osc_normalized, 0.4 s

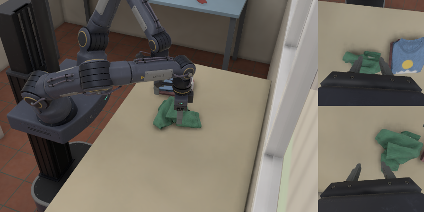R 556 -36 114, 0 0 -100, -28 96 0, 60. L 421 101 110, 0 0 -100, 1 100 0, 50. Base. Camera 802 -975 996, -25 71 -65, 94 35 2

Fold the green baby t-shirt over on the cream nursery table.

[0.161, 0.293, -0.136, -0.007, -0.006, 0.045, -0.04, 0.030, 0.076, -0.123, 0.002, 0.009, -0.014, 0.15, 0.000, 0.000, 0.000]
